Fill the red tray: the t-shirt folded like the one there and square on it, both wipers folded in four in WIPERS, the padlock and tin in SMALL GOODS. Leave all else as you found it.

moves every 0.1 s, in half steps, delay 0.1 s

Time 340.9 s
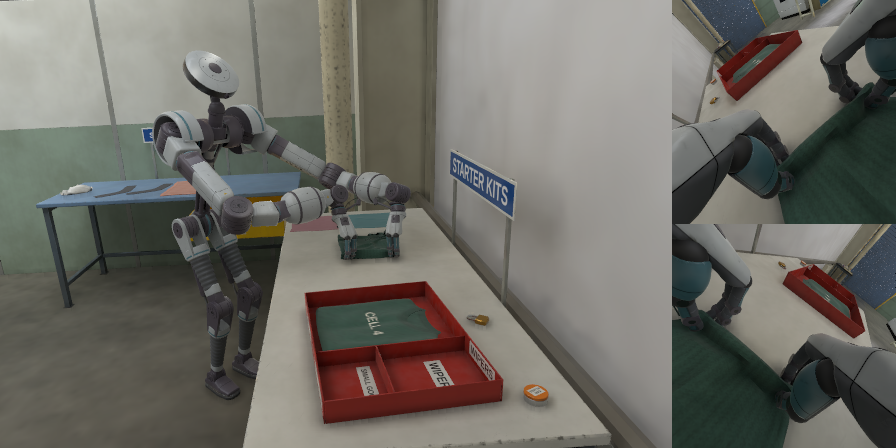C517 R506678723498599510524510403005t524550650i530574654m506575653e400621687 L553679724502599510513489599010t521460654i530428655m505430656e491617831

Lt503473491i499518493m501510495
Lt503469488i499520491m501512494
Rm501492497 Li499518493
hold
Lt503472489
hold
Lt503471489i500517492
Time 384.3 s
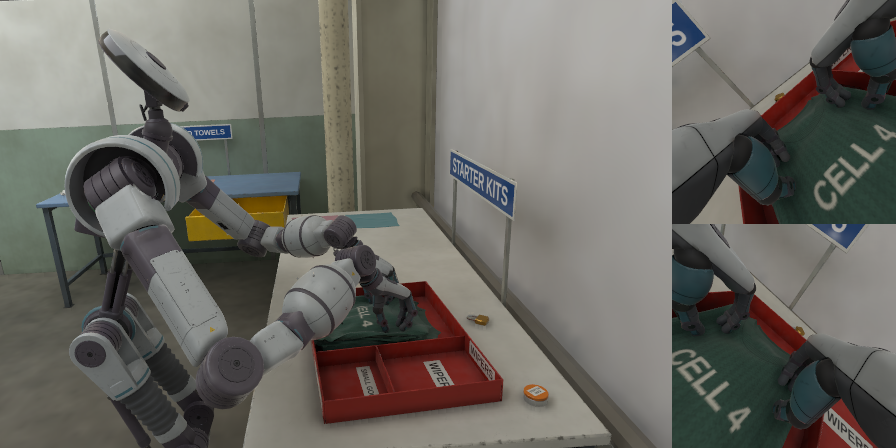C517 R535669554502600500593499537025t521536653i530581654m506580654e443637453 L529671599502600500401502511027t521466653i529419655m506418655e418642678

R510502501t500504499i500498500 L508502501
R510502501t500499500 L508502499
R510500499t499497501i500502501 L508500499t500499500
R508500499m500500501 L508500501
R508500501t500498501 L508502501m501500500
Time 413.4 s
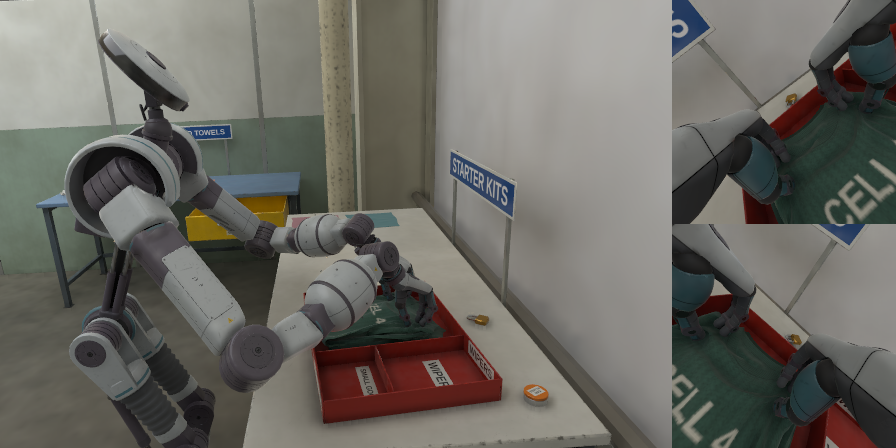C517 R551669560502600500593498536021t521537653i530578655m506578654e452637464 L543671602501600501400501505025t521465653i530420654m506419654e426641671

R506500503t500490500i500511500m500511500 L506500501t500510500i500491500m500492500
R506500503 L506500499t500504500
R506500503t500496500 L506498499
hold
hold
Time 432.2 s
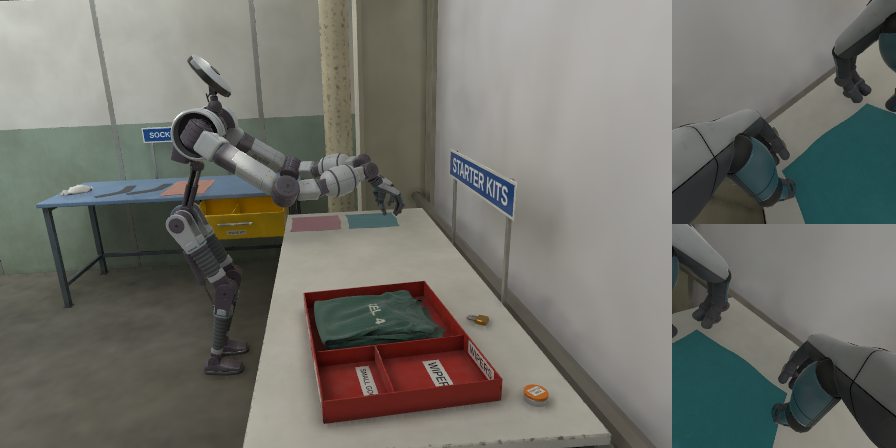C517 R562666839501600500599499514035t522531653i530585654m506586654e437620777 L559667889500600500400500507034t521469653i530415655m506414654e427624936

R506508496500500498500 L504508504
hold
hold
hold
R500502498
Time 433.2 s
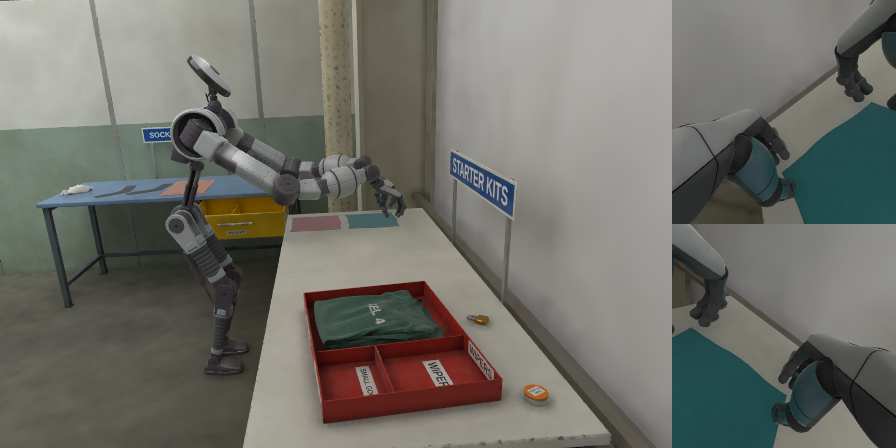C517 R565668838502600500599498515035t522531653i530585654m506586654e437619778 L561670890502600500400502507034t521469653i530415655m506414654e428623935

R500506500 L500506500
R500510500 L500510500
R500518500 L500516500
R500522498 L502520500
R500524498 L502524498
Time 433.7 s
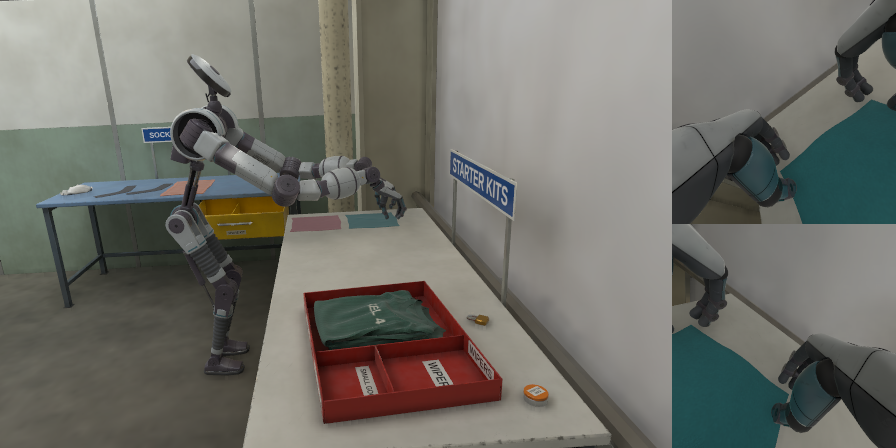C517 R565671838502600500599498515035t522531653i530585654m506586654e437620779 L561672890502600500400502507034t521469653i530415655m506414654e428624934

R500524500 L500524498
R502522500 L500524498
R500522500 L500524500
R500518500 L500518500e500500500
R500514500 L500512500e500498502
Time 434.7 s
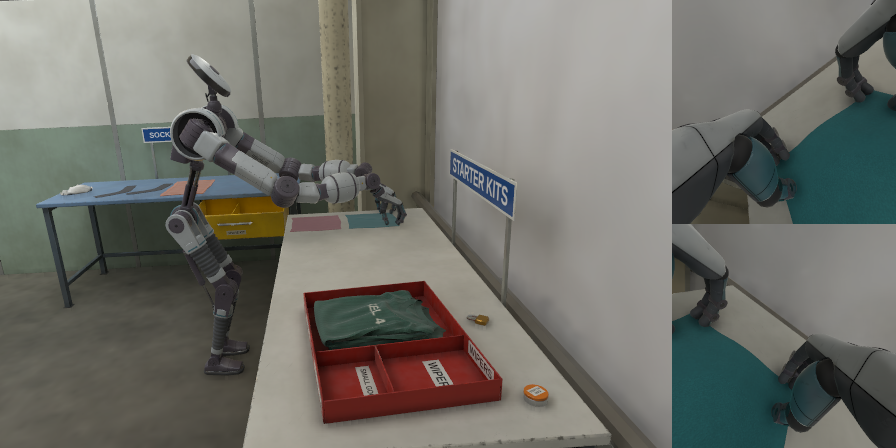C517 R565678838502600500599498515033t522532653i530584654m506585654e436622781 L561680890502600500400502507034t521469653i530415655m506414654e427625933

R498502500t500506499 L498502500
R496502500t500504499m500498500 L494502500t500498500i500502500m500501500
R494500498t500509498i500494499m500496500 L492502500m500501500
R492500498t501513497i499492498m500495499 L492502502t501493499i500506499m500502500
R494500500t502519494i499487496m500492498 L494502502t500499500i500503499m500502500
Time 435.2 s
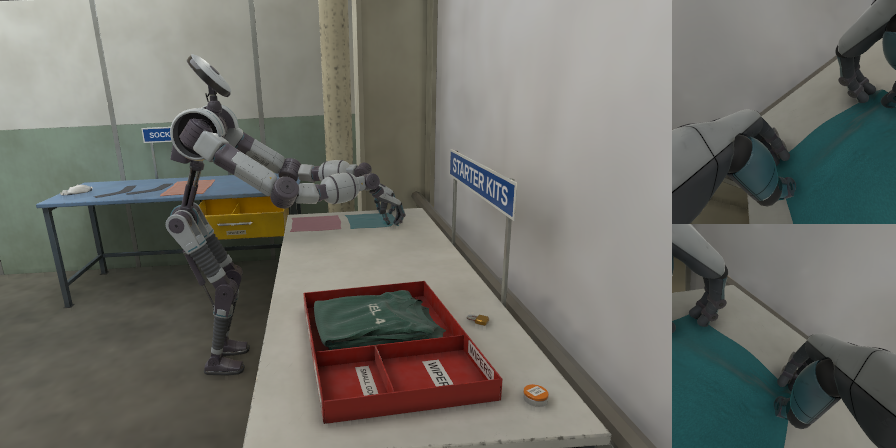C517 R564678837502600500599498515016t522543651i530577653m506581653e436622780 L560680890502600500400502507029t521466653i530417655m506415654e427626933

R494502500t502515495i500489497m500493498 L494502500t500498500i500504500m500505500
R494500500t501511496i500491498m500494499 L494502500t500498500i500503500
R494500498m500495500 L494502500i500504500m500505500
R494500498t501508498i500492498m500496500 L492500502t500498501i500504500m500505500
R492502498t501510497i500491497m500496499 L492500502i500504500m500505500
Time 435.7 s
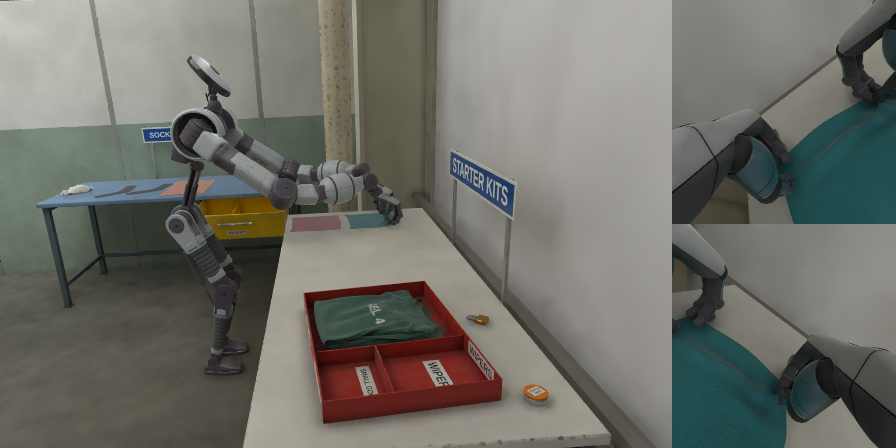C517 R562678837502600500599498515000t523555647i530569652m506572652e434624778 L558680890502600500400502507019t522461652i530423654m506421654e425627935

R492500500t501511497i500490497m500496499 L494502502t500498500i500504500m500505500
R494500500t502511496i499489496m500495499 L494502500t500496500i500505500m500505500
R496500500t502512496i499488496 L494502500i500505500m500505500
R496500498t502513495i499487495m501496499 L494502500i500505500m500505500
R496500500m501496499 Lt500497500i500505500m500505500
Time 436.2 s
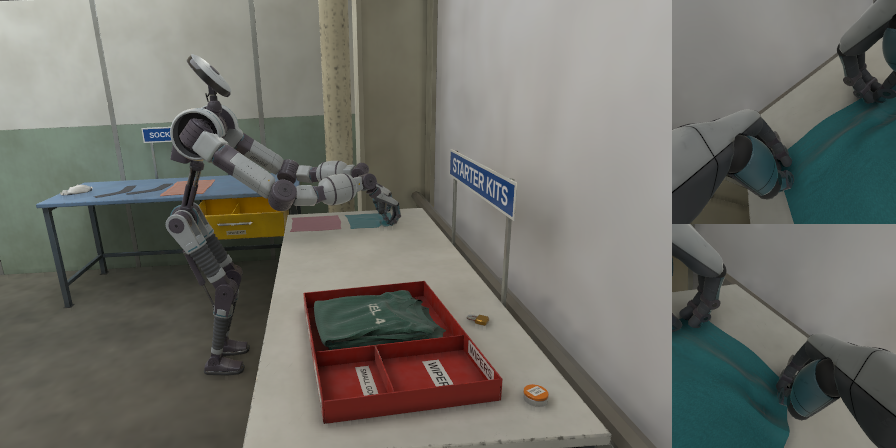C517 R560678837502600500599498515000t522556649i530569653m506568652e433625777 L556680890502600500400502507006t522456653i530430655m506429654e424628936

R498502500i500486495m501495499 Lt499497500i500505500m500505500
Rt502514494m500495498 Li500505500m500505500
Ri499485495 Lt500497501i500506500m500505500
Rt502515494m500495498 Lt500497500i500505499m500505500
Lt500496500i500504499m500504500
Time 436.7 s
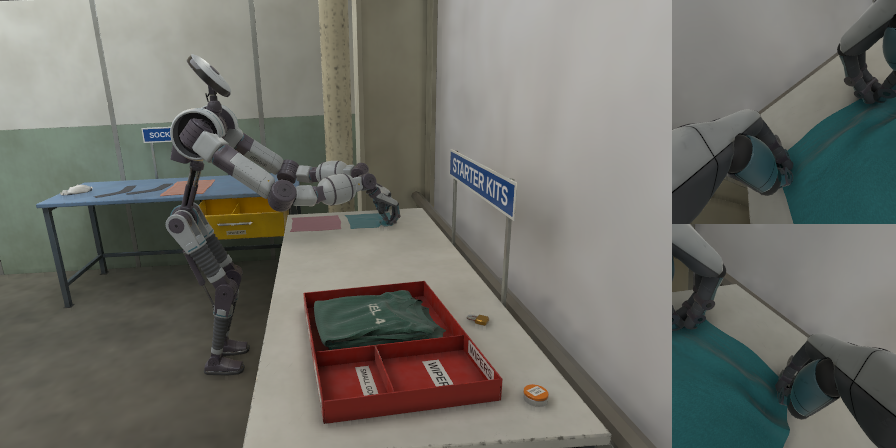C517 R560678837502600500599498515000t522556649i530568653m506567652e433625776 L556680890502600500400502507000t521453653i530436655m506436655e423628936

Rt502516494i499485494m500495498 Lt500494500
Rm500494497
Ri500484493 Lt500493499
Rt503517492 Lt501489496i500508497m500503498
Lt502479492i499515494m501507496
Lt504470487i498522491m501510495
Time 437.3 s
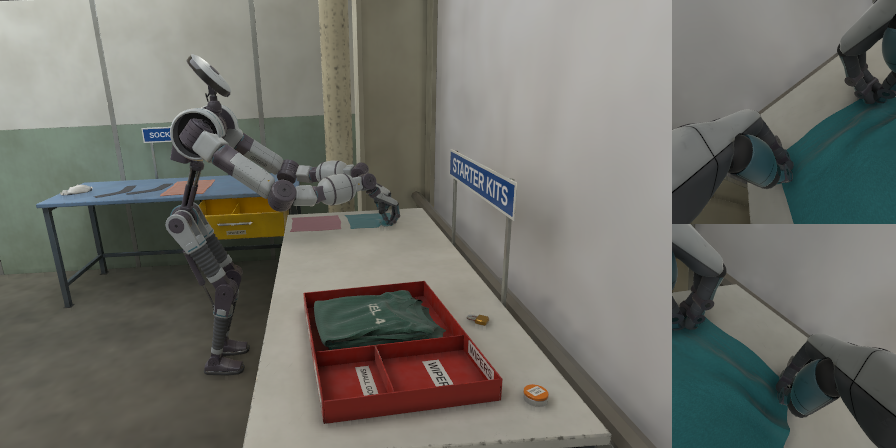C517 R560678837502600500599498515000t522556650i530568654m505567653e433625776 L556679890502600500400502507000t521450654i530436655m506439655e424628936

Rt503517493
R502500502
hold
hold
R500502500i499483493
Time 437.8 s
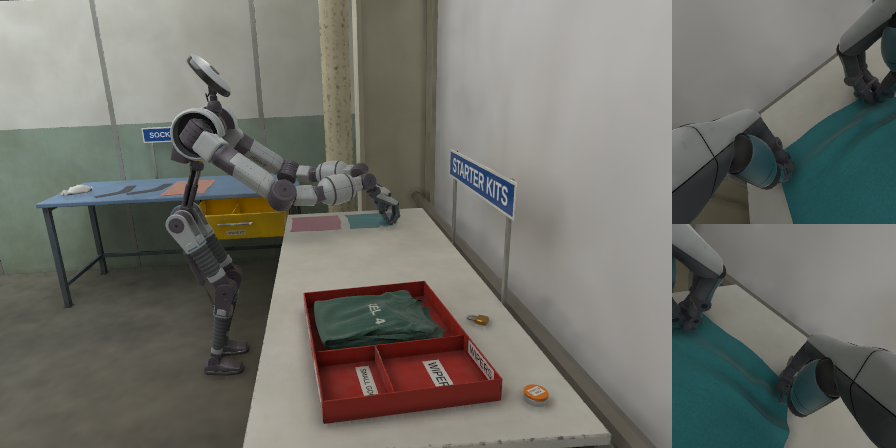C517 R560678837502600500599498515000t522557650i530568654m505566653e433625777 L556680890502600500400502507000t521448653i532439655m506442654e424628936

Lm501507496
hold
Rm501494498
hold
hold
Rt502518492
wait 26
L500494500500500502500
L502488500500500504500t504472488i496517492m501506496
L504490500t503484493i497509496m500497499
L504496498t501506499i497489501m500486501
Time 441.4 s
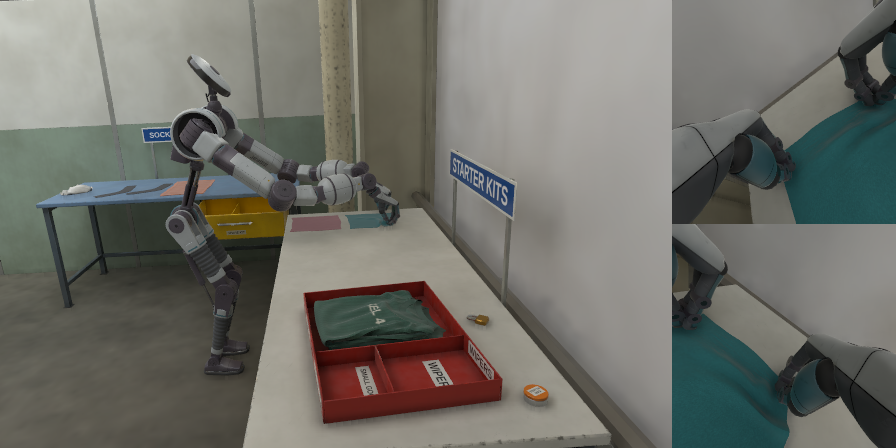C517 R560678837502600500599498515000t523557650i531568654m506565653e433625777 L556678890500600500400500507000t520447653i534442653m505442654e424627936

L504500498t502521500i497472502m499471503
L506498498t502521501i499475500m500479501
Lt500521501i499480500m501486500
L504500498t500511501i499492500m501494499
L504500498t500506500i499497500
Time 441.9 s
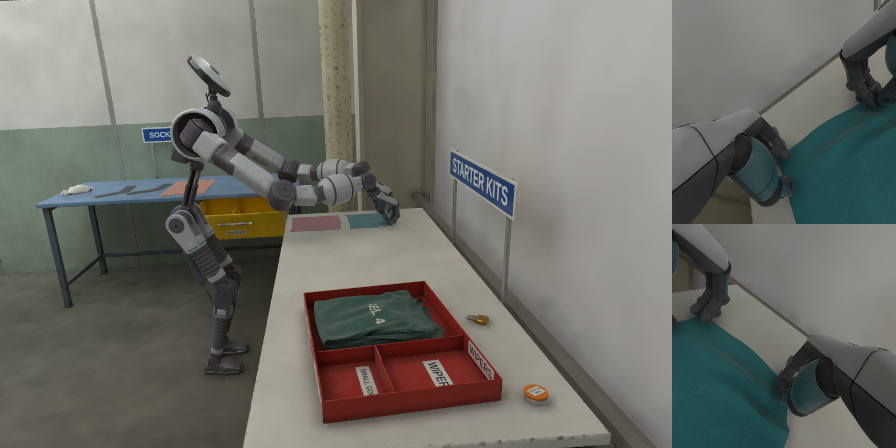C517 R560678837502600500599498515000t523557650i531568654m506565653e433625777 L557678890500600500400500507034t521469653i530413655m506415655e425626935

L506500498
hold
L504500498
L504500498
L506500498
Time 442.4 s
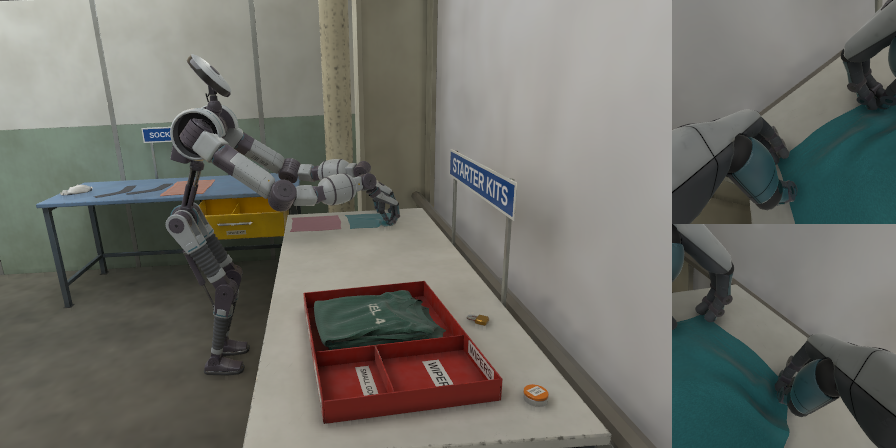C517 R560678837502600500599498515000t523557650i531568654m506565653e433625777 L558678889500600500400500507040t521472653i530412655m506412655e426626934

L504504500
L502506500
L500508500
L500508500
L500510500
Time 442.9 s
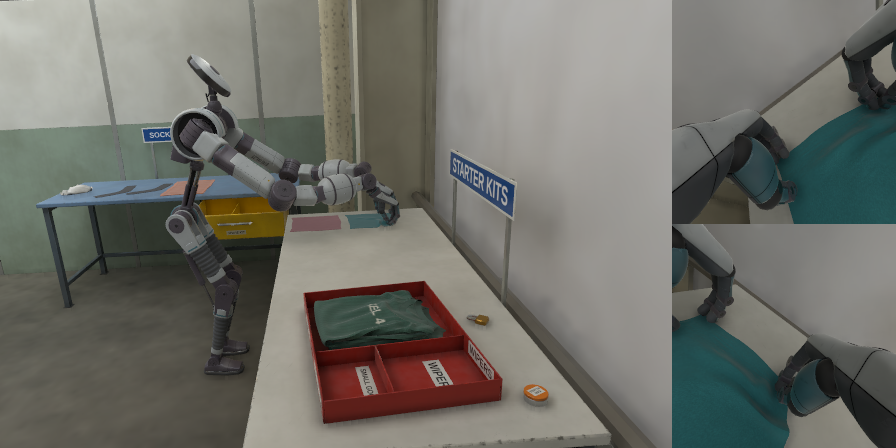C517 R560678837502600500599498515000t523557650i531568654m506565653e433625777 L559679889500600500400500507040t521472653i530412655m506412655e427626933

L500508500
L500504500
hold
L500504500
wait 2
L498504500m500499500
L494504500t500498501i500502500m500502500
L494504500t500496500i500503500
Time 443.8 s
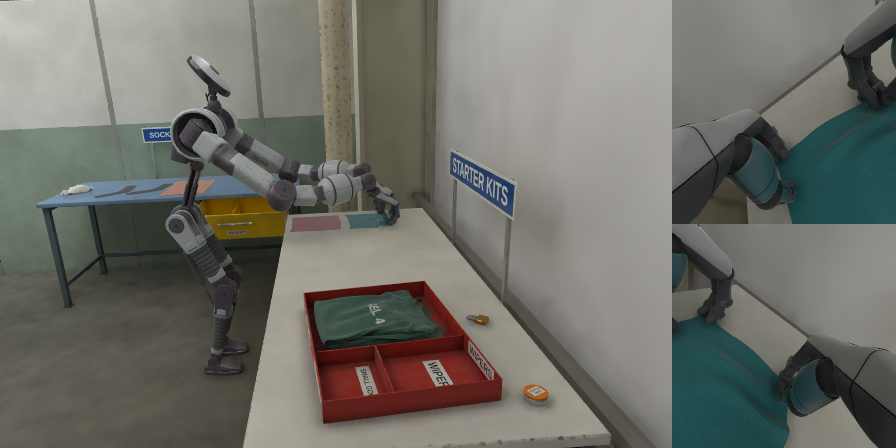C517 R560678837502600500599498515000t523557650i531568654m506565653e433625777 L559680889500600500400500507040t521472653i530412655m506412655e426626933

L494504500t501489498i500508498m500505499
L494504502t502479495i500515497m500508498
L494504502t503474492i500518495m500510497
L494502500t502479493i500514496
L494502500t501487496i500509497m500507498
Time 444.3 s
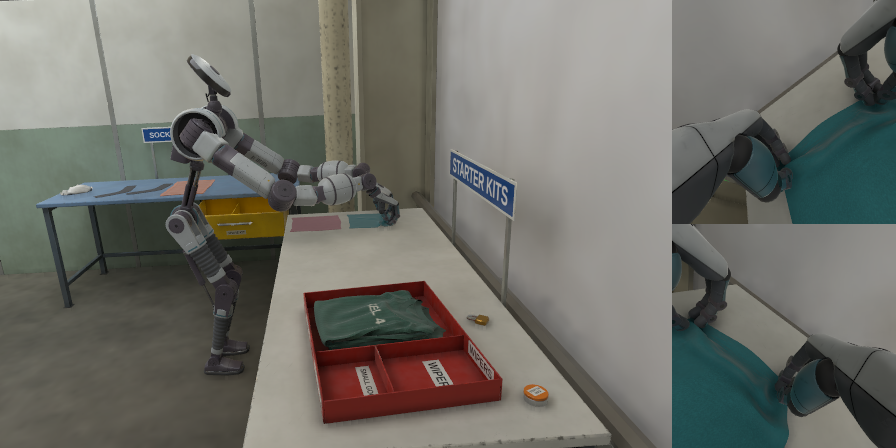C517 R560678837502600500599498515000t523557650i531568654m506565653e433625777 L557680889500600500400500507003t523449648i530429651m506422652e425627934

L494500502i499507498
L494500502t500491497i499508498m500504500
L494500500t500490496i499510497m500504500
L494502500t501489496i500512497m500504500
L496500502t501488496m501504500
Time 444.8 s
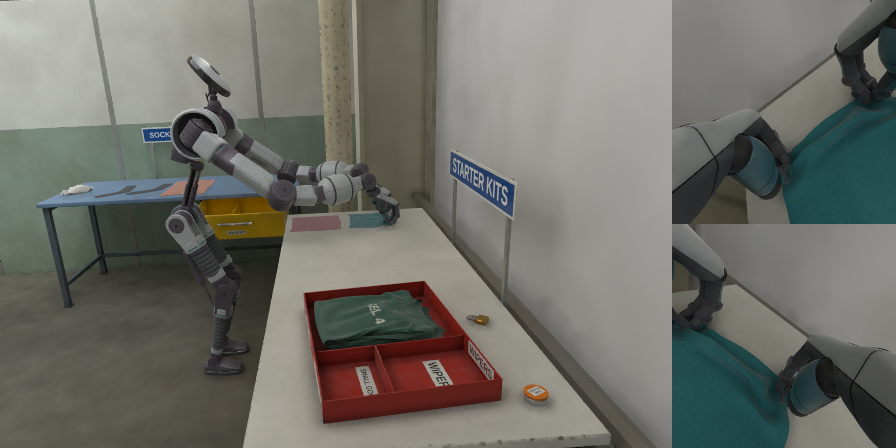C517 R560678837502600500599498515000t523557650i531568654m506565653e433625777 L555680889500600500400500507000t523447648i529428652m506429651e424628935

L496500502t501487496i500513496
L494502500t501485495i500514496m500503500
L494502500i500515495m500503499
Lt501484494m500504499
Lt501483493i499516494m500504499
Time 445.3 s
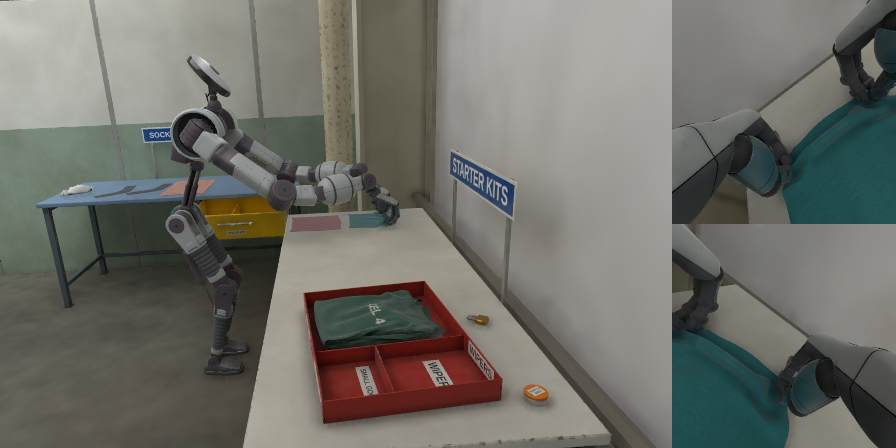C517 R560678837502600500599498515000t523557650i531568654m506565653e433625777 L554680889500600500400500506000t523447650i530429654m506432652e423629936

hold
Li499517494m500504499
Lt502482493
hold
Li500518493m500504498
Lt502481492
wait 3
R496486500500500498500 L496490500500500498500
R492470500502500494500 L492476500500500494500
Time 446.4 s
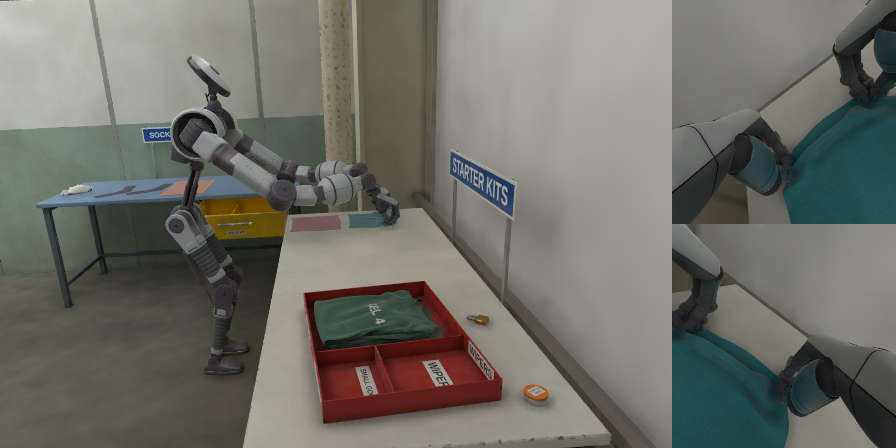C517 R560678837502600500599498515000t523557650i531568654m506565653e433625777 L554680889500600500400500507000t523447651i530430654m506435652e423629937

R486460500502500492500 L488466502498500492500
R482462499500500492500 L484464499498500494500e487502526
R480464499500500494500 L482468501500500494500
R478466499502500494500e487504470 L482470501500500492500
R476468497500500494500 L480472501498500492500
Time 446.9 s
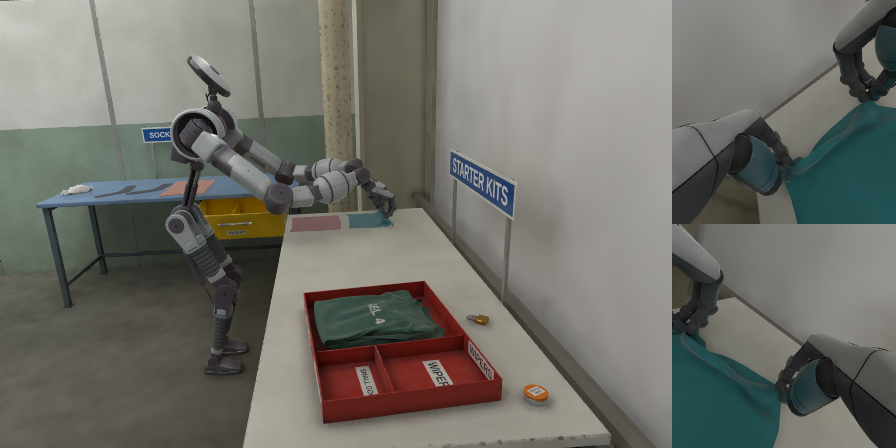C517 R556668838509600501599491515000t522557650i532568654m506562651e430627771 L550671889507600500400507507000t523447651i530430654m506435651e419630942

R472472499500500494500 L478474501498500494500
R468474501502500494500 L474478499500500494500
R466476499502500494500 L474478501500500494500
R466480499500500494500 L472482501500500494500
R466484499500500494500t502515494i498484494 L470486501498500494500
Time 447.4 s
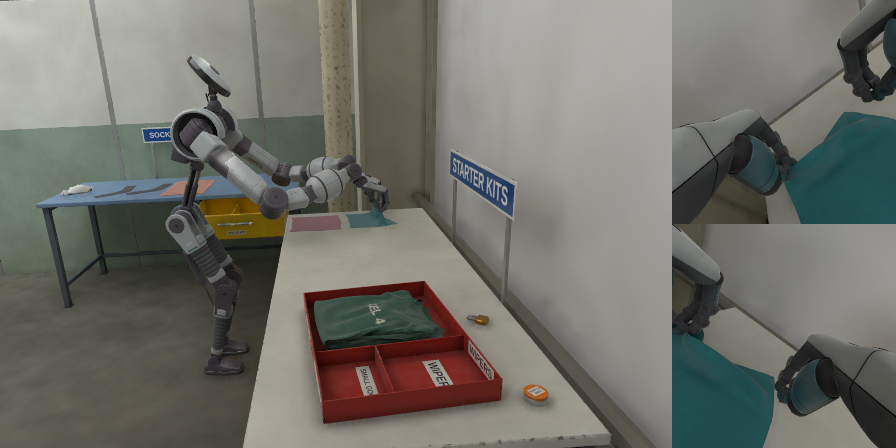C517 R548661837515599502598485514000t522557650i532568654m506562651e425630763 L544664890514599499401514506000t523447651i530430654m506435651e413633948

R464488501502500494500t501507497i498489497m500501501 L470490501498500492500
R462492501500500494500t500500499i499494498m499503502 L470492501500500492500
R462496499500500494500t499493501i499499499m499505502 L470494501500500494500
R462500499500500492500i500499500m499505502 L470498501500500494500
R464504501502500494500t499496501m500503501e473516475 L470504501498500494500
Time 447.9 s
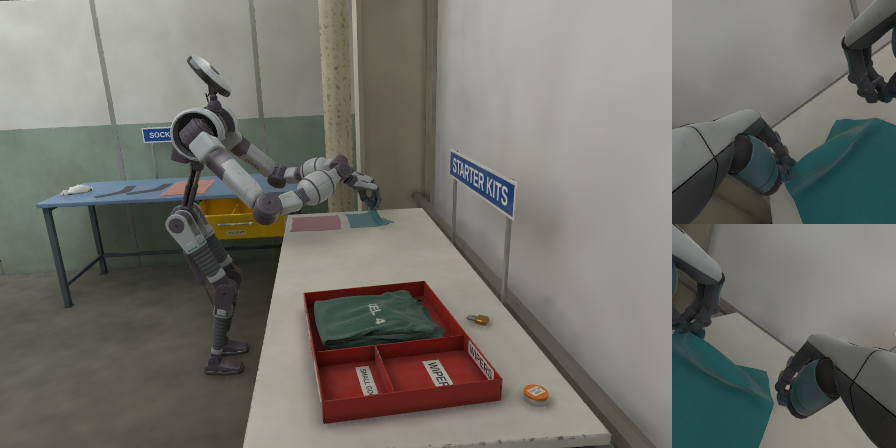C517 R538658837521598503597478514000t521553651i531568654m505565653e418635757 L537662890520598499402520506000t523447651i530430654m506435651e406637953

R464508501500500494500t500502499i500497499m500499500e473514477 L470508501498500492500
R466512499500500494500t500493502i500500501m500500501 L474510501500500492500
R466516501500500494500t500497502i499499501m500498501 L474512501500500492500
R468520499502500494500 L474518501500500494500e470512515
R470524499502500492500t500502500i499498499 L476520501500500494500e470512515
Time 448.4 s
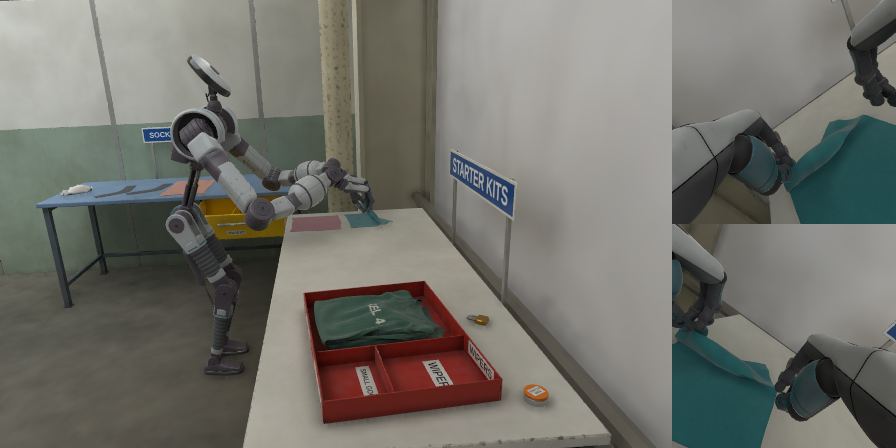C517 R529661837527596504595472514000t521547653i530567656m505566655e410639752 L529664890527596498404527506000t523447651i530430654m506435651e397641957

R474526499500500492500t500504500i500498499 L478520499498500492500
R476528501500500494500t501506498i500494498m500497499 L480526499498500492500
R486520500500500496500t502516494i499487495m501494497 L488518500
Rt504525489i499481491m501491495
Rt502516493i499488494m501495497
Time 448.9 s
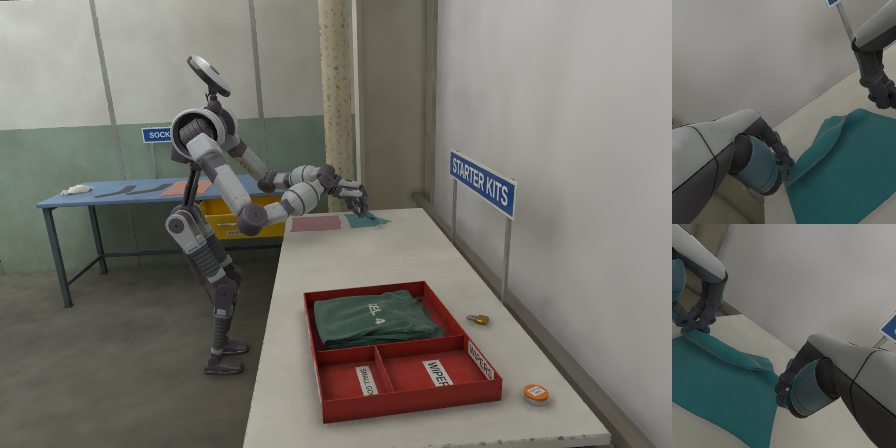C517 R524666837533594505593467514000t521551652i530563655m506562653e402645749 L525668890533594498406533506000t523447651i530430654m506435651e390645959

R500502500t501508497i499494497m500499499
Rt500499500i497500500m500502501
Rt500497500i499501500m500502501
Rt500497500i500501500m500502501
R508500500500500502500t500491501i501508501m500509501 L506496500500500502500
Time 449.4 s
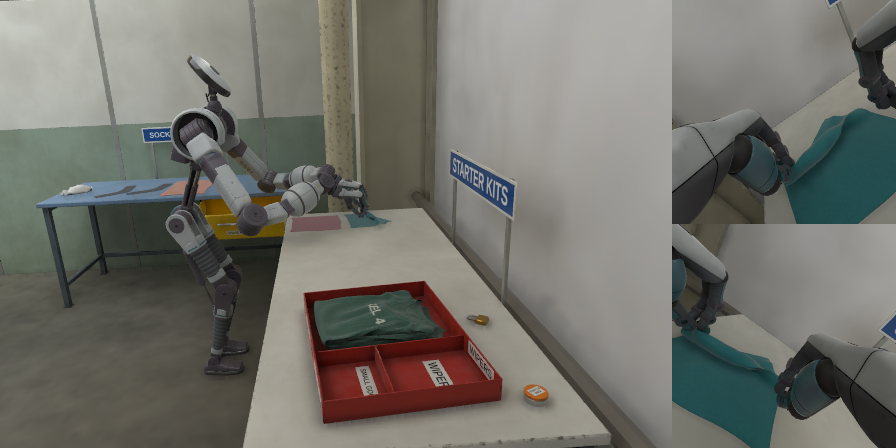C517 R524667837533594505593467514000t520551651i531564654m506562653e402645749 L525669890532595498406533506000t523447651i530430654m506435651e390645959

R514500500500500504500t500481502i502519502m500515502 L514494500500500504500
R524500501500500506500t500477501i499522501m500526501 L522490499500500506500
R528502501500500508500i498517500m500519500 L526490499502500508500
R530498501498500508500t501491500i498511499m500513499 L530488499502500510500
R530498501498500508500 L530490499500500510500
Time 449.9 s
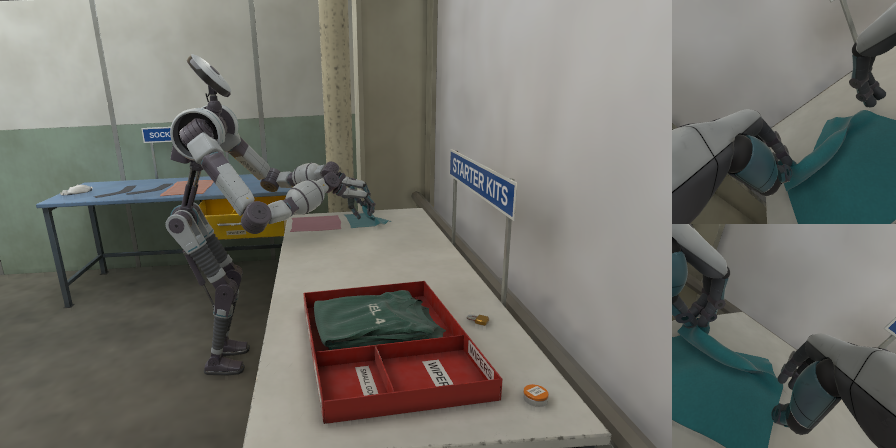C517 R529667837528596504595472514040t520527653i530587655m506588655e406643751 L530667890528596498404528506000t523447651i530430654m506435651e395643957

R530498501500500508500 L530492501500500510500
R530498501500500506500t501500500i500500499 L530494501502500510500
R530498501500500506500i500499500 L530496499502500510500
R530498501498500508500 L530498499502500510500
R530498501498500508500 L532500501500500508500
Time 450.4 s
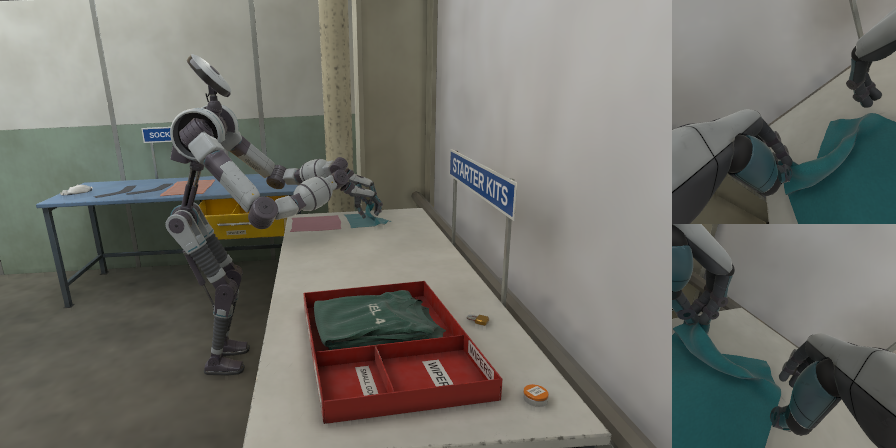C517 R536666838521598503597478514045t521525653i530590654m506590654e413639756 L537665890518598499402518506000t523447651i530430654m506435651e405638953

R530496503500500508500e530478515 L530504501500500508500
R530500503500500508500e530478515 L528510501500500508500
R530498501500500506500 L528510499502500508500
R530500501500500508500 L526514499502500508500
R530498501500500508500 L524516499500500506500
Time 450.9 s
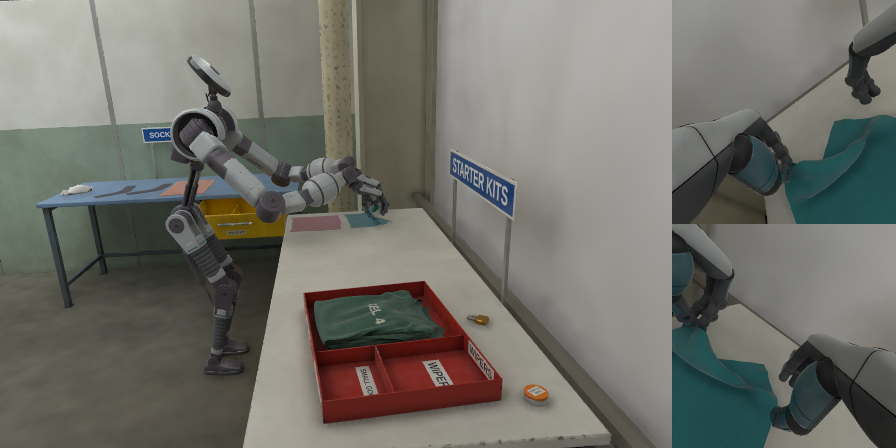C517 R544666838514599502598485514045t521525653i530590655m506590654e421634761 L545668890510599499401510506000t523447651i530430654m506435651e413634948

R530496501498500506500 L524518501500500506500
R528498501498500506500 L522520501500500506500
R530498503500500508500 L520520499502500506500
R530498503500500508500 L518522499502500506500
R530500501498500508500 L518524501500500506500
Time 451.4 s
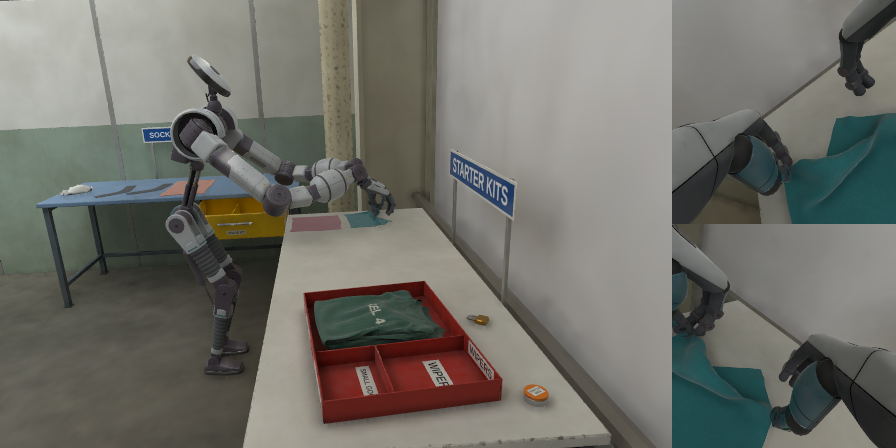C517 R552666838507600501599493514045t521525653i530590655m506590654e428628767 L550673890504600500400504506000t523447651i530430654m506435651e419631942

R528498501498500506500 L516522501500500504500
R524496501500500504500 L514516500500500502500e512490490
R516500501500500504500 L508514500500500502500e510490494
L504506500
hold
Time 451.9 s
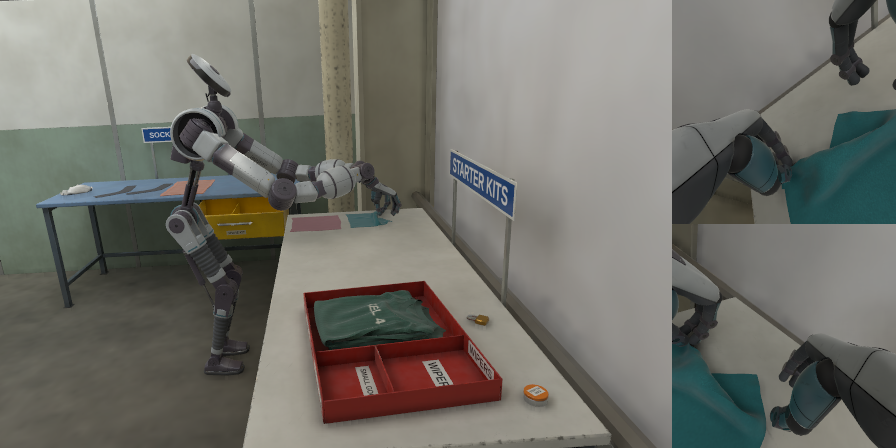C517 R558666838501600500599499515045t521525653i530590655m506590654e434623773 L554678890500600500400500506000t523447651i530430654m506435651e423628939

hold
hold
hold
Ri500499500
R500500508500494500500
R497500516500488500500t500505500i500496499m500499500
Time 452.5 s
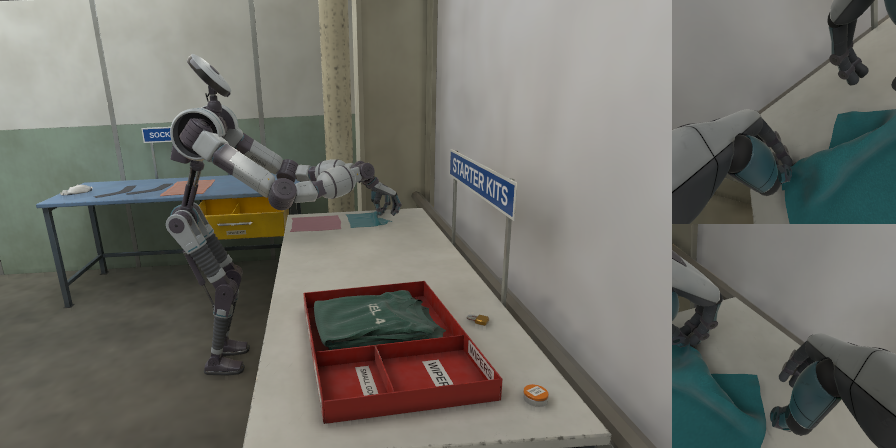C517 R558666838502600500599498515045t521525653i530589655m506590654e434623773 L554678890500600500400500506000t523447651i530430654m506435651e423628938

R495500526500482500500t500501500i500499500
R493502532500476500500t500502500i500498500
R493506536500470500500t500508499i500495500m500497500
R493508534500468500500t500500501i499500500m500500501
R493510532502468502500t500499500i500502500m500499500
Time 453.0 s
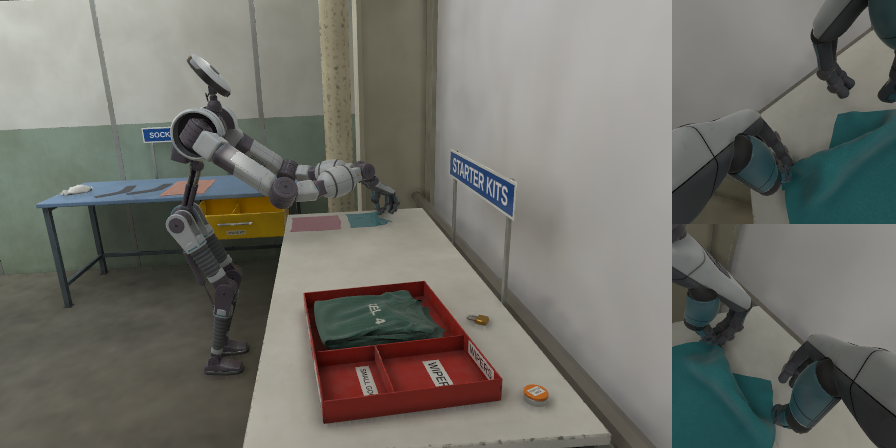C517 R556666846502600500593498536035t522531653i530585654m506588654e435622775 L554678890500600500400500506000t523447651i530430654m506435651e423628938

R495510528502466500500
R497512522502466500500t500498500e512486504
R497514516502468500500
R498522508500476502500
R498530504500486502500
